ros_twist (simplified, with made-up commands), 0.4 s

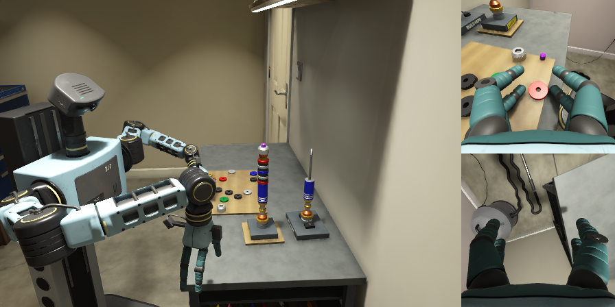R 529 -173 108, 0 0 -100, 0 100 0, 112, tips 19 -66 131, 19 66 131, -19 66 131, -19 -66 131. L 340 288 37, 53 -73 -44, -81 -59 0, 41, tips 19 29 131, 19 -29 131, -19 -29 131, -19 29 131. Base. Camera 810 -774 658, -30 88 -36, 95 31 -2

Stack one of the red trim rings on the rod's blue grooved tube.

right_twist: {linear: {x: 0.000, y: 0.000, z: 0.000}, angular: {x: 0.00, y: 0.00, z: 0.00}}
right_gripper: {position: 0.112}
right_thumb: {thumb_x: 0.000, thumb_y: 0.000, thumb_z: 0.000}
right_index: {index_x: 0.000, index_y: 0.000, index_z: 0.000}
right_middle: {middle_x: 0.000, middle_y: 0.000, middle_z: 0.000}
right_ring: {ring_x: 0.000, ring_y: 0.000, ring_z: 0.000}
left_twist: {linear: {x: -0.002, y: -0.003, z: -0.007}, angular: {x: -0.02, y: -0.02, z: 0.00}}
left_gripper: {position: 0.025}
left_thumb: {thumb_x: 0.000, thumb_y: -0.005, thumb_z: -0.001}
left_index: {index_x: 0.000, index_y: 0.008, index_z: -0.002}
left_middle: {middle_x: 0.000, middle_y: 0.009, middle_z: -0.002}
left_ring: {ring_x: 0.000, ring_y: -0.008, ring_z: -0.002}
cmd_vel: {linear: {x: 0.000, y: 0.000}, angular: {z: 0.000}}
